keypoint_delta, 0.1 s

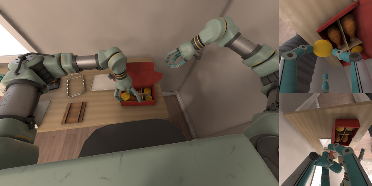R 177 371 467, -54 82 21, -49 -10 -86, 24, tips 0 28 101, 13 8 147, -14 7 146. L -67 486 309, 13 98 -11, 3 11 99, 88, tips 0 29 146, 41 -22 146, -70 -41 146. Base. Head -8 56. Camera 628, 0 83 56, 100 0 0

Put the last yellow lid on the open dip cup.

R501498502499500496503501504t500500501i500500500m501500501 L580502518506499483493502513t500498500i497503500m500500500 B500500500 E501500
